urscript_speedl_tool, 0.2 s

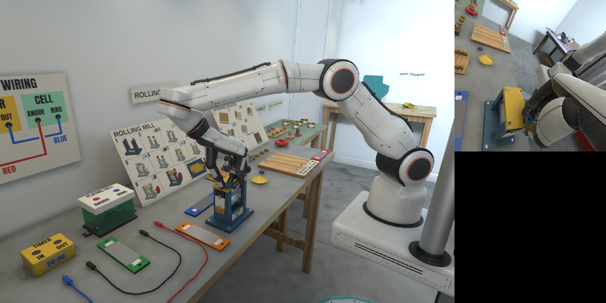R 0 365 754, 4 100 3, 94 -5 34, 12, tips 15 50 175, 33 81 178, 6 85 178, -15 61 80, -31 59 72. Base. Camera 527, 0 33 94, 100 0 0

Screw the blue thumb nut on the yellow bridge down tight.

speedl(in_tool([0.001, 0.002, 0.005, 0.02, -0.04, 0.47]), a=5)
rq_move(255)
set_thumb([0.000, 0.000, 0.000])
set_index([0.000, 0.000, 0.000])
set_middle([-0.001, -0.005, -0.005])
set_ring([0.000, 0.000, 0.000])
set_little([0.000, 0.000, 0.000])
set_base([0.000, 0.000, 0.00])
